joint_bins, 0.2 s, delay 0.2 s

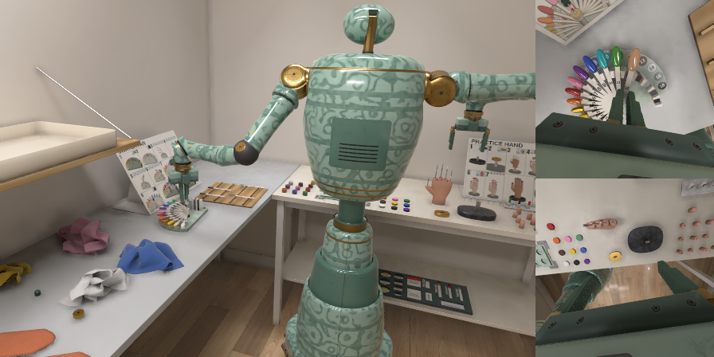R joints 13 95 -23 121 115 -91 57, 319 -439 292, 0 0 -100, 0 -100 0, 110. L joints -31 21 74 79 73 -108 3, -40 663 76, 0 1 -100, 65 -76 -1, 7. Torso joints 446. Base. Camera -1342 18 654, 92 21 -32, 23 -97 2

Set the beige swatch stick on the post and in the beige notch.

128 128 128 128 128 128 128 255 128 128 128 128 128 128 128 48 128 128 128 128
